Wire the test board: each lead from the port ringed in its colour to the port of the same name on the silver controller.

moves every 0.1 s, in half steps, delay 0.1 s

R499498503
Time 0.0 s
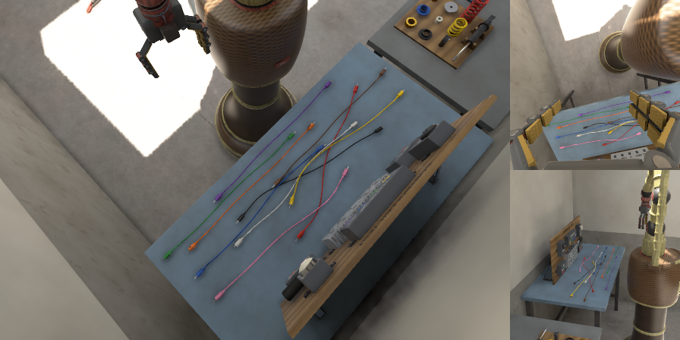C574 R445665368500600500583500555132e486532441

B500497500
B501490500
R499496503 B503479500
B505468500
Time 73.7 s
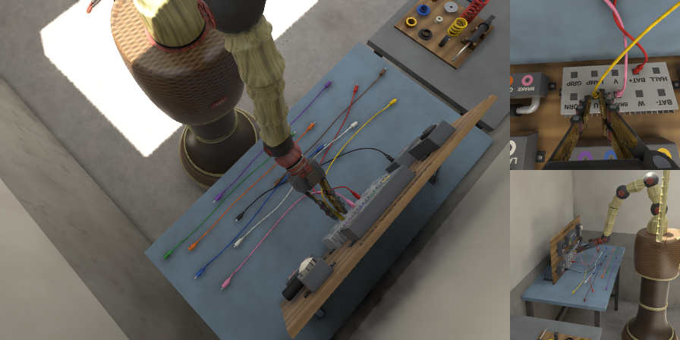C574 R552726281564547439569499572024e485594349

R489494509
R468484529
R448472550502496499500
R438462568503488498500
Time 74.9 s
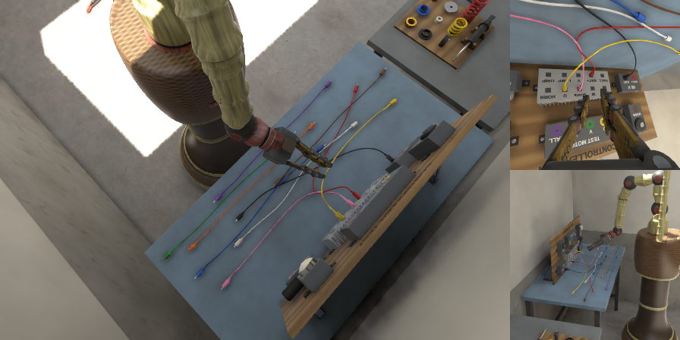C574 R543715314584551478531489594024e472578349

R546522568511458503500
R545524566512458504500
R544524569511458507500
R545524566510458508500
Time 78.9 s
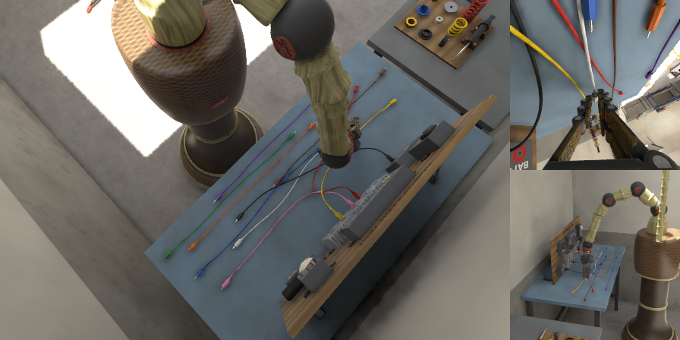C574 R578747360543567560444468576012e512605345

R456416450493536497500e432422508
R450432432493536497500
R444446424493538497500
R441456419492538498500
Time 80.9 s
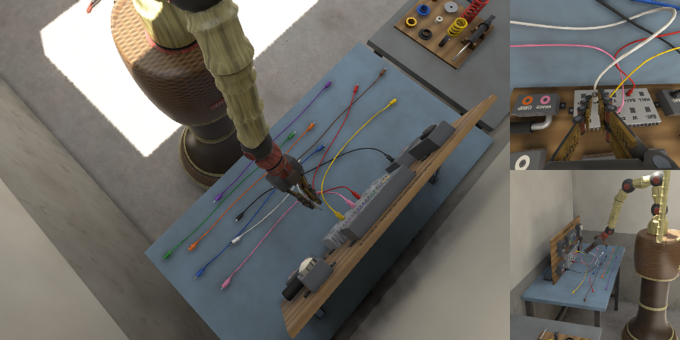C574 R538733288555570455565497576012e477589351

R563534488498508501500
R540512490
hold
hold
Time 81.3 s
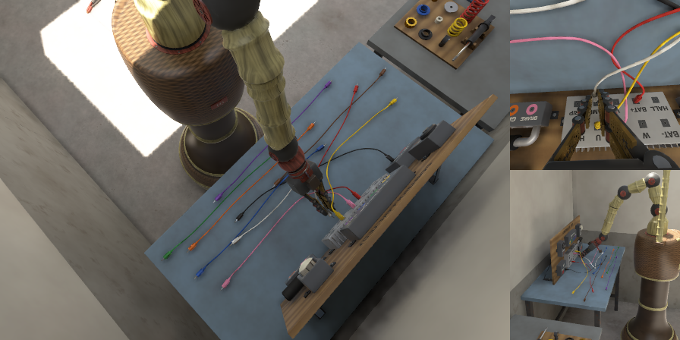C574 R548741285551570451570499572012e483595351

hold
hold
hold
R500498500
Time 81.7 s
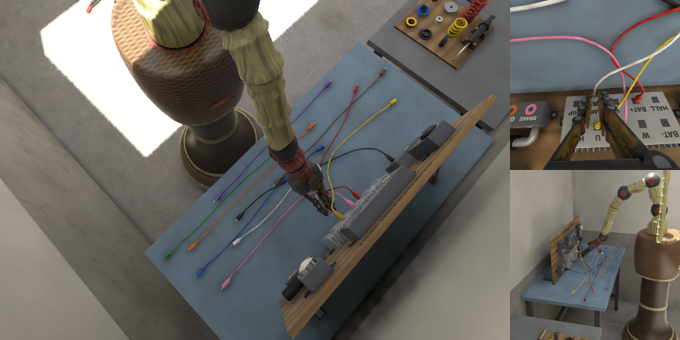C574 R548740285552570451570499572012e483595351

R501498502
hold
R500496500
hold
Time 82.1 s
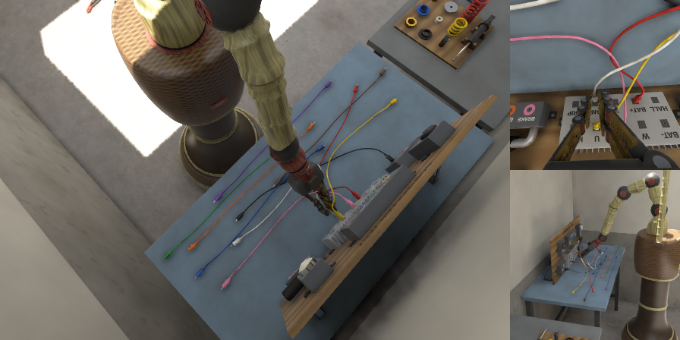C574 R549740285552570451569499572012e484596351

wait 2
R505496492
R511496487501500502500
R514496485
R512496486
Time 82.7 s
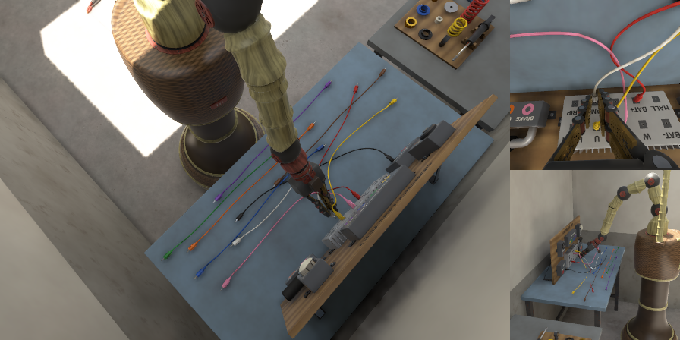C574 R550740284552571451569499572012e485596350

R512494486
R512492486
hold
hold
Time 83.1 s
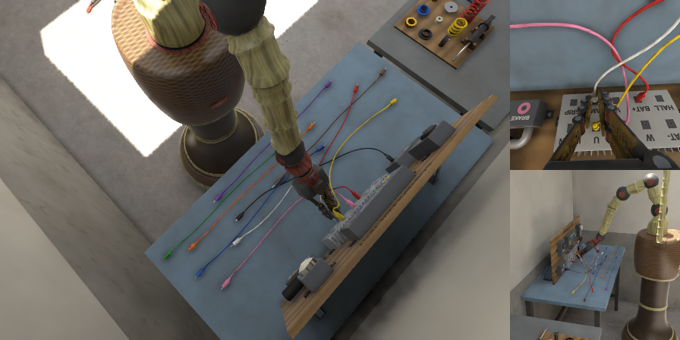C574 R552741282551571451570499572012e486597350

R508492490
hold
hold
hold
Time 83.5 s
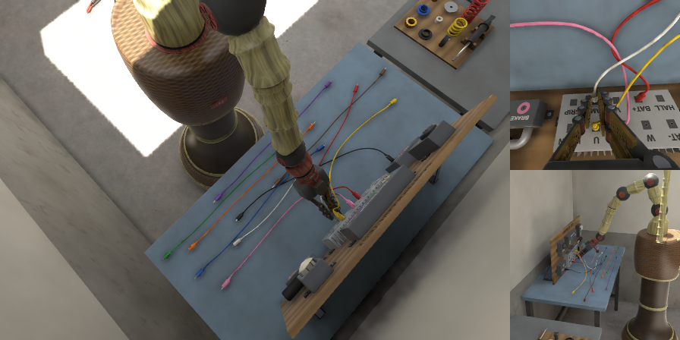C574 R552741282551571451570499572012e486597350

R505492492489500486500
R505492492477500474500
R503492493471500468500
R504490491473500472500
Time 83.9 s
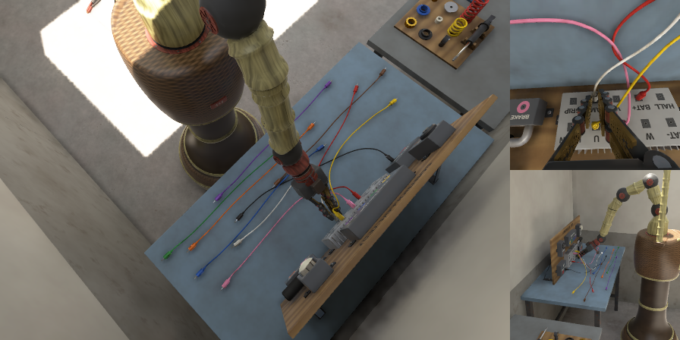C574 R552741282558560445570499572012e485604350

R510486485483500480500
R516484481
R520484479
R520490479
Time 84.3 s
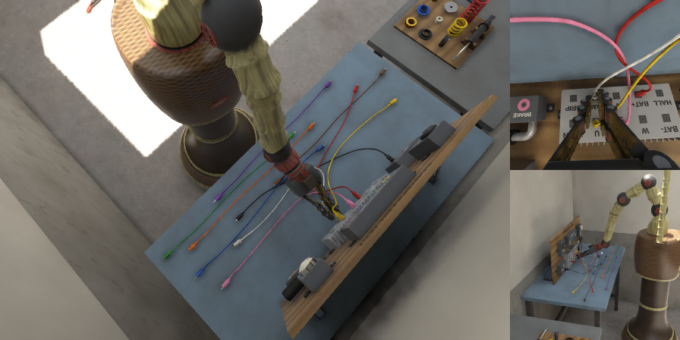C574 R553740281563550441569498572012e484608350

R516494483
Re528504473
R511496487
R506498491
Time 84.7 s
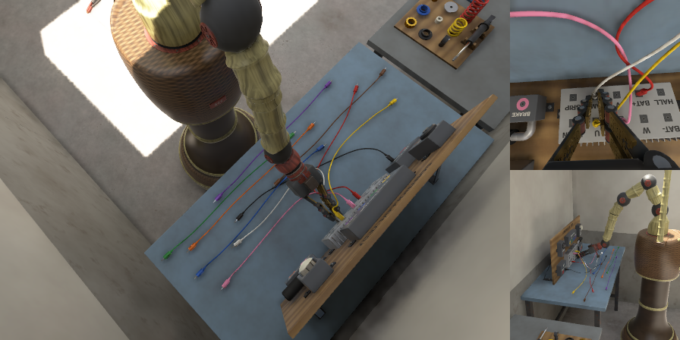C574 R553741281563550441569498572011e486608348

R502500496496502498500
R499500498
R499500498
R499500498
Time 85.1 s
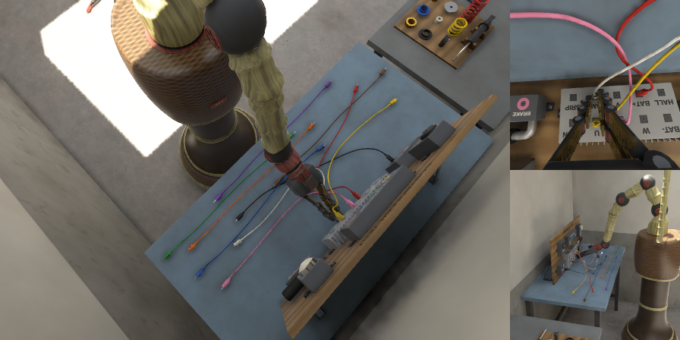C574 R553741281564548439570498572011e486608348

hold
hold
R499500498500500500512
hold
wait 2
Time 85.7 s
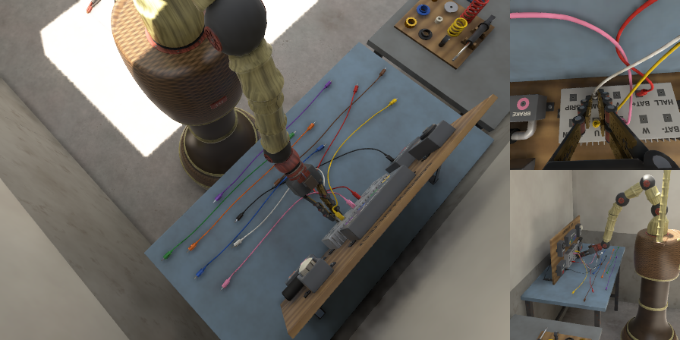C574 R553741281564548440569498572012e486608348

hold
hold
R485492514
R468490531
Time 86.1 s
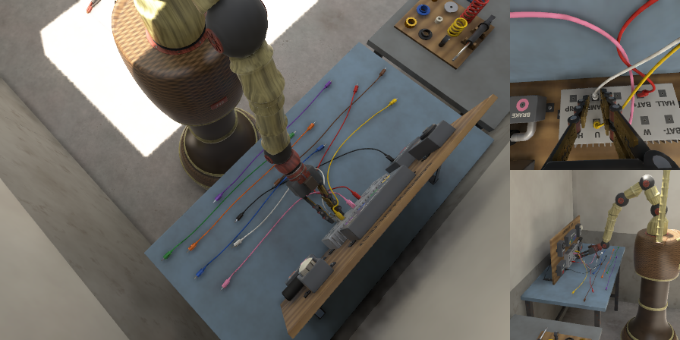C574 R553741281564548440570498572024e486609348

R448480550502496499500
R439470561502490499500
R445456556502478496500
R459448548506468494500
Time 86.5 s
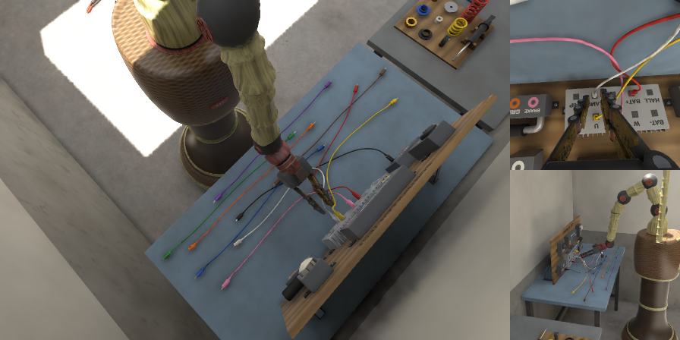C574 R545738289565548442568498574024e481603350

R473440537509462495500
R479438534510460497500
R484438535511458498500
R487440541512458500500
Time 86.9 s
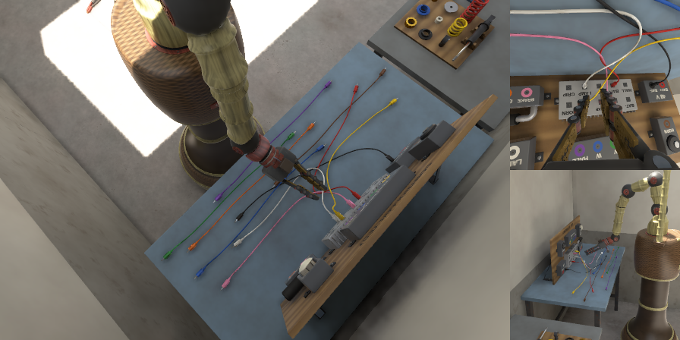C574 R538726299579549464546491589024e468589347

R491448547510458501500
R496460556511458503500
R502478562511458503500
R510492562510458505500
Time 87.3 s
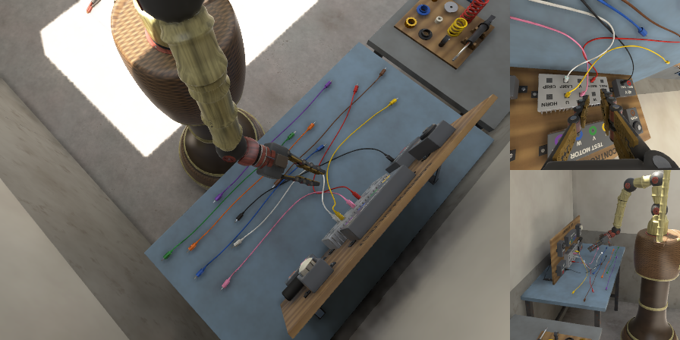C574 R536717309585552490520485597024e464581343

R512510563510458505500
R513520560510458508500
R510530559510458508500
R509534553508458509500
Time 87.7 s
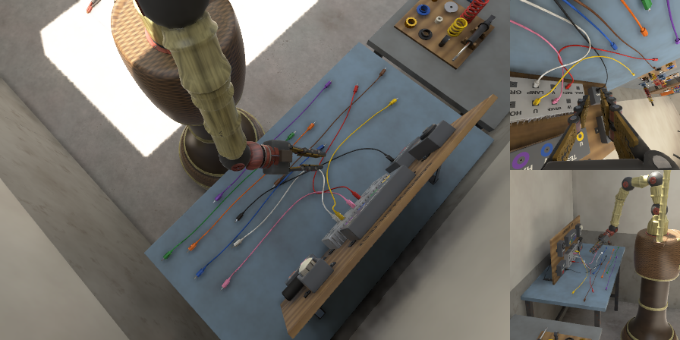C574 R539720321581556518493479598024e468582338

R508540551506460510500
R510540548506460510500
R514542546506460513500
R515546540504460514500
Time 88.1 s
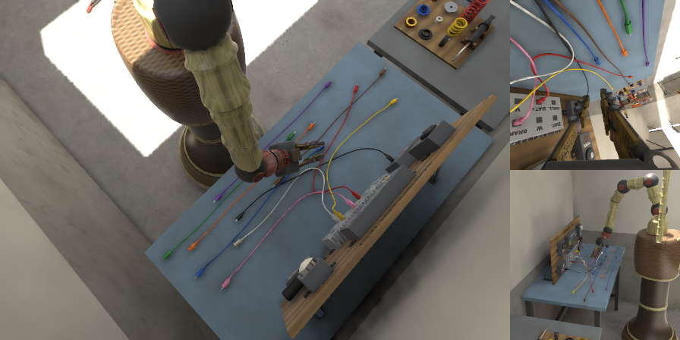C574 R541729330569560541468473591024e477589333

R517550532501462513500
R519554524501462513500
R520554518500466512500
R518554515501474509500
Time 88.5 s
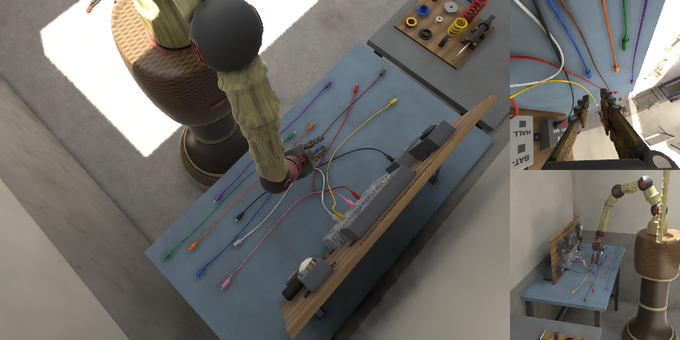C574 R545740336549565559448468579024e488599330

R512540512500484504500
R504518507499492503500
R498500501
hold
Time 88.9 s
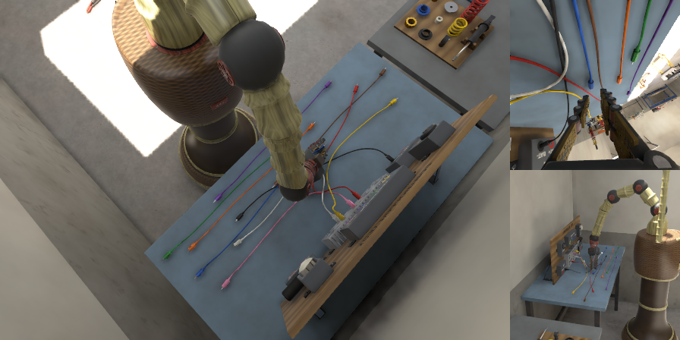C574 R548747338540566563441465573024e492605330

hold
hold
hold
hold
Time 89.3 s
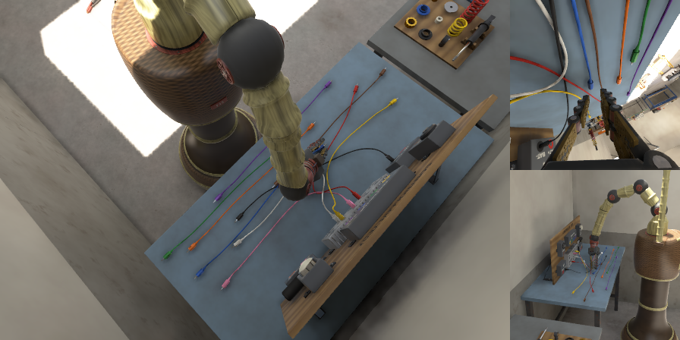C574 R547747338540567563441466573024e492605330

R497496502
hold
hold
hold
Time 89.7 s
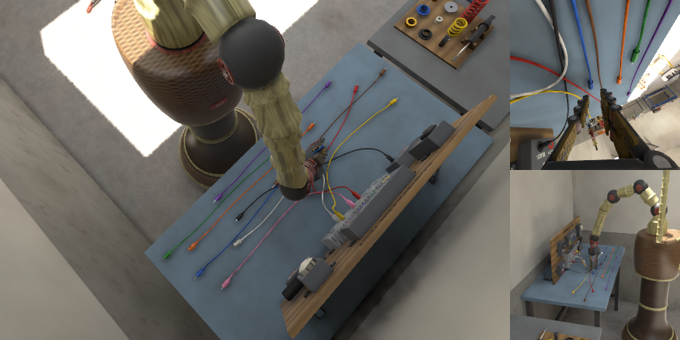C574 R547747338540567563441466573024e492605330

R497512502500502500500
R497526502500504500500
R495532503
R497524499
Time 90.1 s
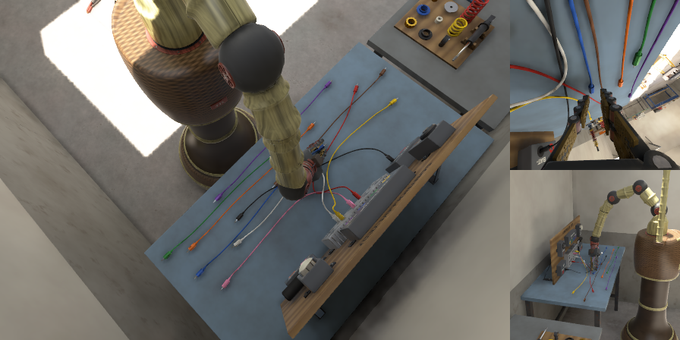C574 R547751338541566563442465574024e493609329

R498518501
R498514501499500498476
R498508501
R497504499
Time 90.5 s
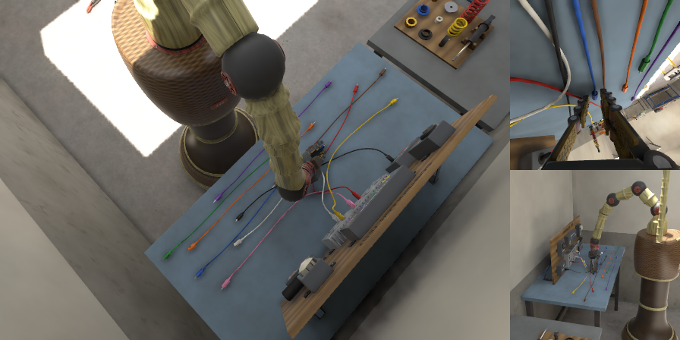C574 R547755338541566563442466574023e493612328

R497502499
hold
R495502503
hold
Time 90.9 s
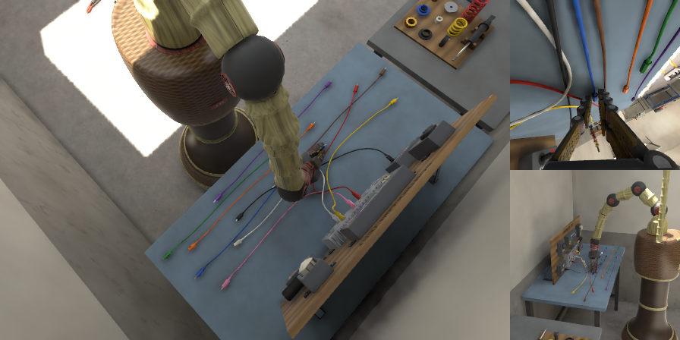C574 R547755338541566563442466574013e493613328

hold
R496496500
R492480498498506501500
R488460496497512499500
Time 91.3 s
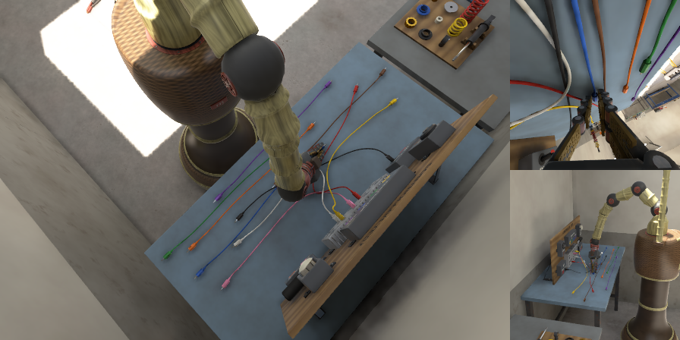C574 R547755338541566563442466574012e493612328

R487442494495522496500
R485438495494530494500
R489440490492538495500
R494442487493538497500
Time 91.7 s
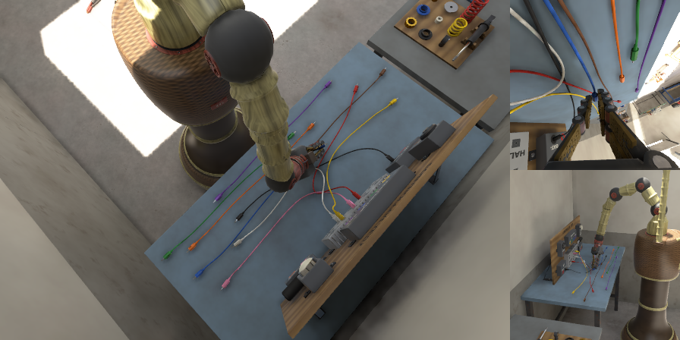C574 R545743337555568549459471586012e486597332

R500444484493538497500
R503446482492538498500
R505448478492538498500
R507450477490538499500
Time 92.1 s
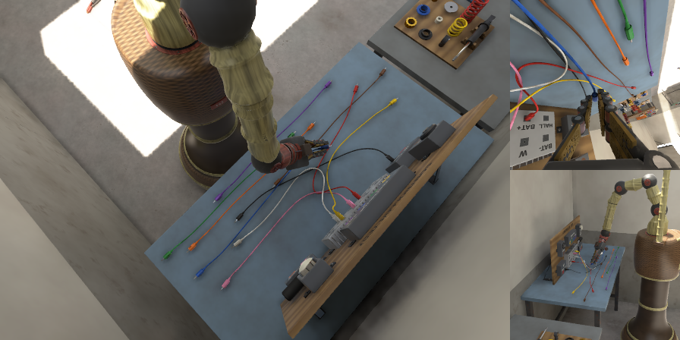C574 R545734333565569532480476595012e481588338

R509452476490538499500
R512454474490540499500
R515456470490540499500
R517460466490538499500
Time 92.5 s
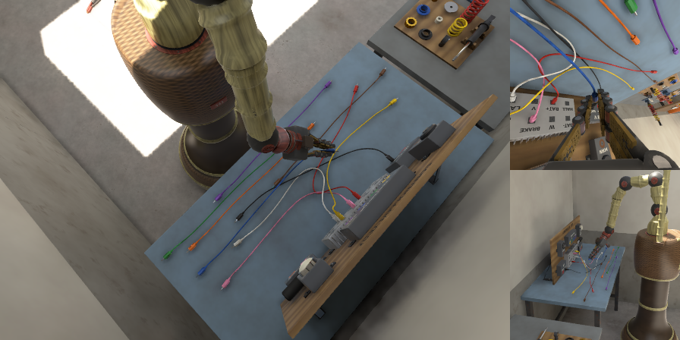C574 R548725328571570508506482598012e478578348

R518466464491538501500
R520472460492540502500
R523480458490540503500
R527488456490540503500
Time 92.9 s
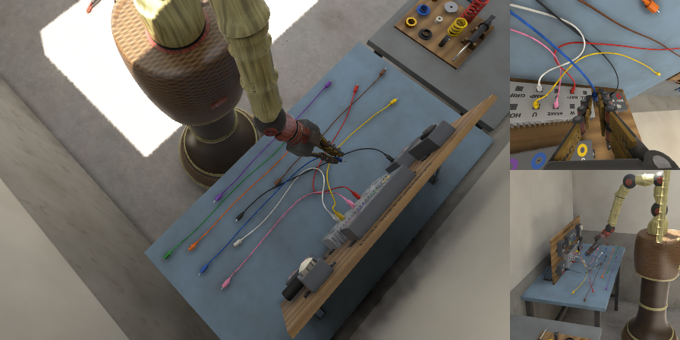C574 R553719319569570482535489593012e478573361

R530500456490538503500
R531508458490540503500
R530516461491540505500
R530520465491538505500
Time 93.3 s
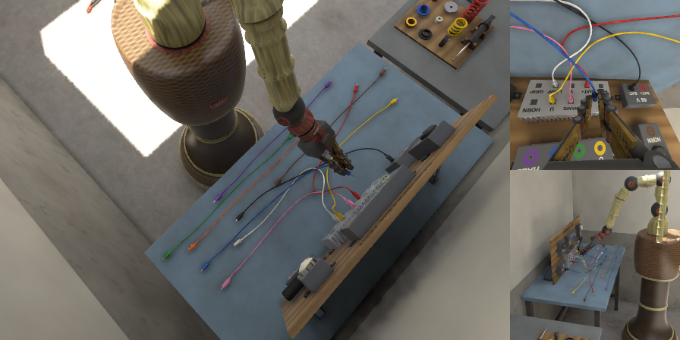C574 R559720312561570463556495582012e480577366

R532526464495526503500
R530528465497516502500
R518518472
hold
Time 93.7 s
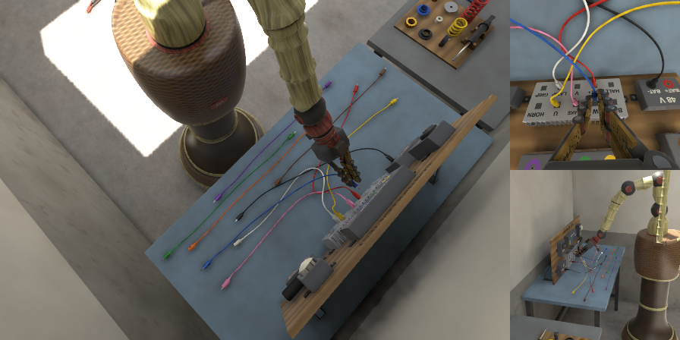C574 R566726304552570451570499572012e489585367

hold
hold
hold
R500498500
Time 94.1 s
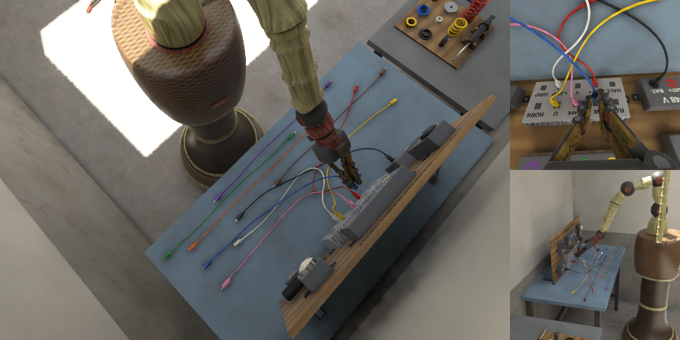C574 R566726305552570451569499572012e489585367

hold
R500498500
hold
hold
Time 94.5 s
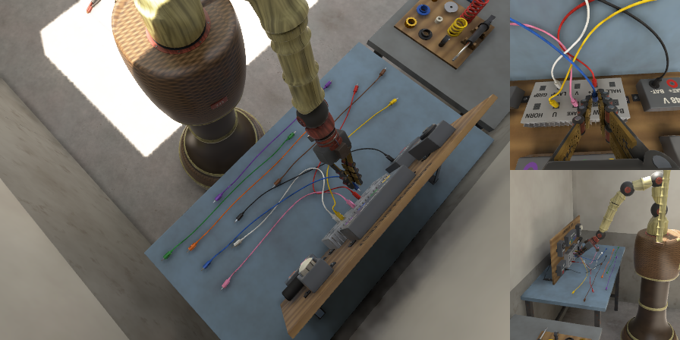C574 R567726304552570451569499572012e489585367

R497494499
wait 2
R506496494
R512496488
R514494485501500502500
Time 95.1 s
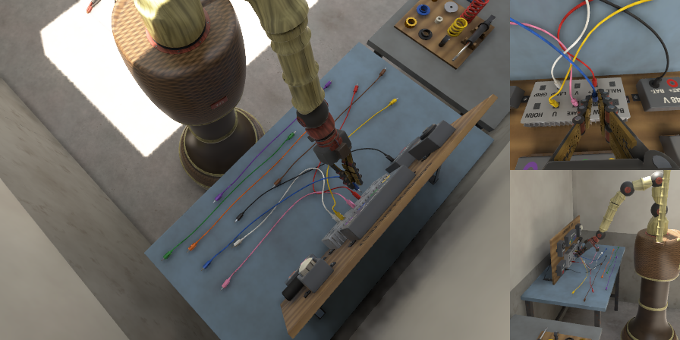C574 R567726303552570451569499572012e490586366

R512494486
R509494488500500500500
R510494489
R508492490
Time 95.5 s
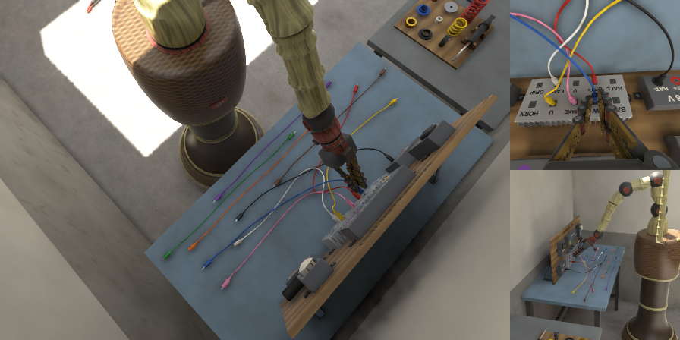C574 R570726301551571452569499572012e491586365

hold
hold
R502494496487500487500
R502494496476500475500
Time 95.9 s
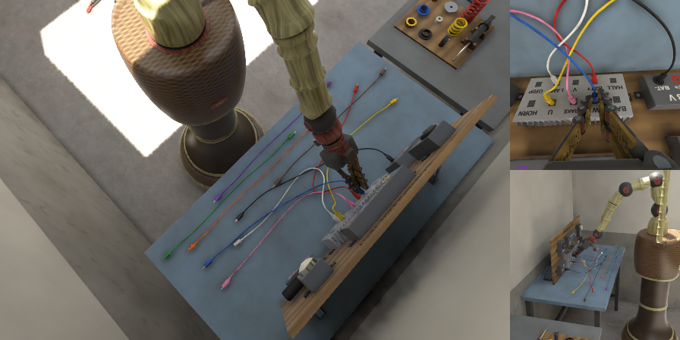C574 R571726301551571451569499572012e491587365

R502494496469500468500
R505490492473502472500
R511486487484500482500
R516482481
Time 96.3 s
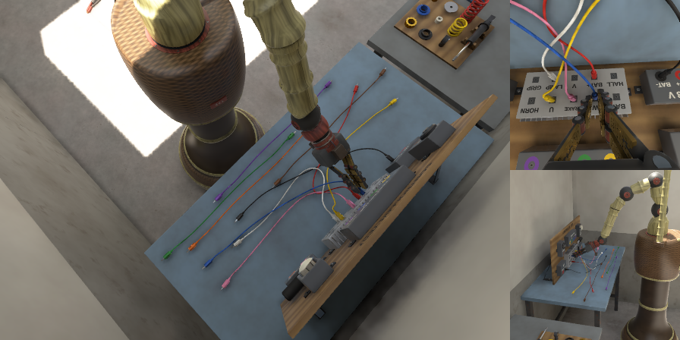C574 R570727301563550440569499572012e491597366

R520482479
R517490482
R516492483
R516494483
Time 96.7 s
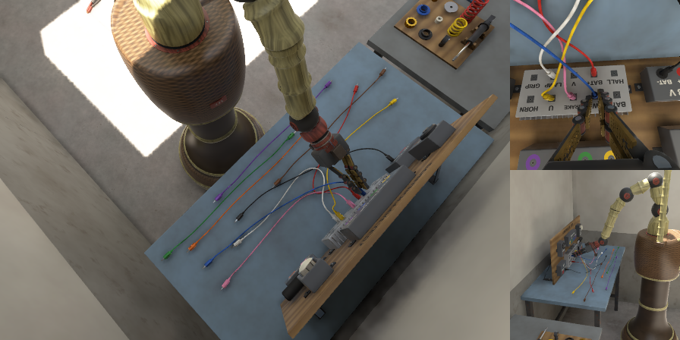C574 R571726300563550441569499572011e491597366

R512496488
R506496491
R502496496
R497498499
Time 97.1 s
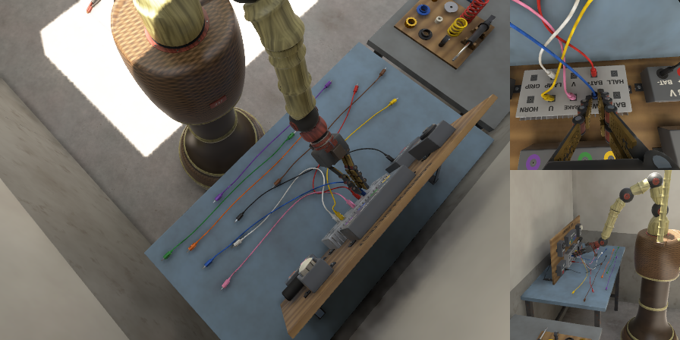C574 R571727300563549440569499572011e491597366

hold
R497498499
Re546488472
Re546488472
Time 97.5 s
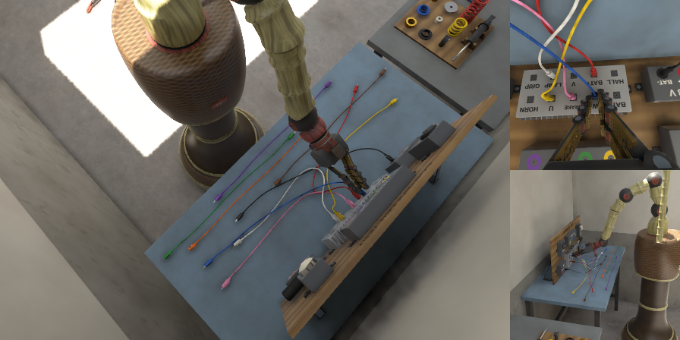C574 R571727300564548440569498572011e491597366

Re546488472
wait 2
R497498499500502500512
hold
R497498499500500500500
hold
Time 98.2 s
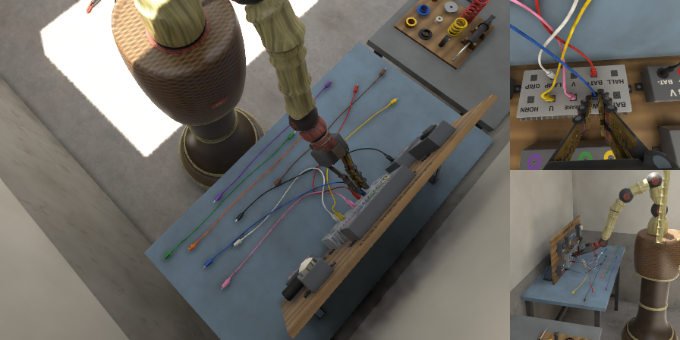C574 R571727300564548439569498572013e491598366

hold
hold
hold
hold
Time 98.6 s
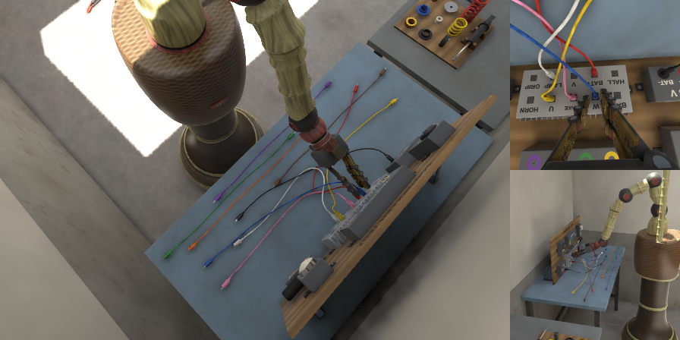C574 R571727300564548440569499572024e491598366

R487492513
R467482530
R448472550500496500500
R440462562502488499500
